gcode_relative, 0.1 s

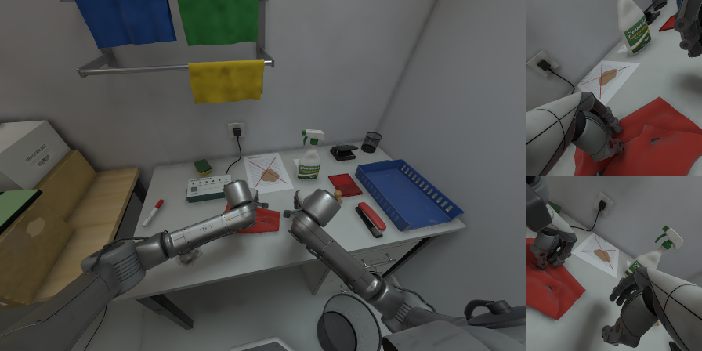R 531 -236 815, 6 -1 -100, 98 -21 7, 45, tips 14 21 134, 24 82 136, 6 83 135, -11 84 131. L 621 -68 755, -5 2 -100, -94 35 6, 10, tips 16 -37 134, 25 -64 135, 7 -64 135, -11 -64 131. Base. Head -11 43. Camera 136 -18 1411, 72 -14 -68, -20 -98 0

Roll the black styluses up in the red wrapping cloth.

T1 G91 G1 X0.0 Y0.0 Z0.0 A0.0 B0.0 C0.0 S41.9
T1 M100 (thumb) 0.3 1.6 0.0
T2 G91 G1 X0.0 Y0.0 Z0.0 A0.0 B0.0 C0.0 S9.9
